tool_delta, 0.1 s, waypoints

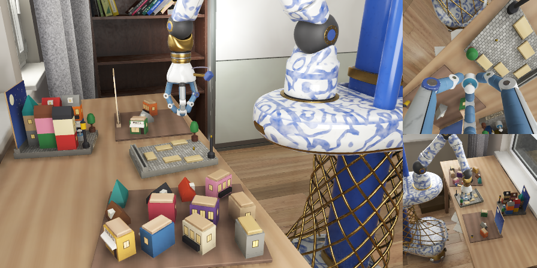R -62 332 1039, -1 100 1, -81 0 -59, 26, tips 0 -21 147, 18 11 146, -18 11 146. Base. Camera 447, 0 37 93, 100 1 0

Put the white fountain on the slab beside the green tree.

R551512499501501499486t500505498i494496498m504498500 B500500500
